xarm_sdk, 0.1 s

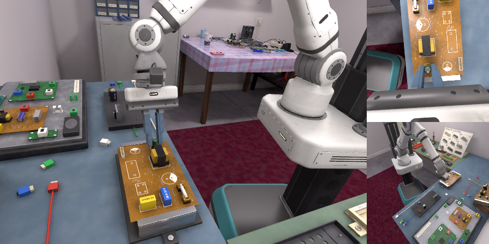R 571 235 59, -10 34 -93, 96 27 0, 14. Camera 566 654 358, -12 -85 -51, -99 8 9
arm.set_servo_cartesian([570.9, 235.1, 58.9, -179.9, -20.8, 105.7])
arm.set_gripper_position(111)

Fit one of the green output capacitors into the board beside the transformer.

arm.set_servo_cartesian([571.1, 235.1, 58.8, -179.8, -20.8, 105.7])
arm.set_gripper_position(2)
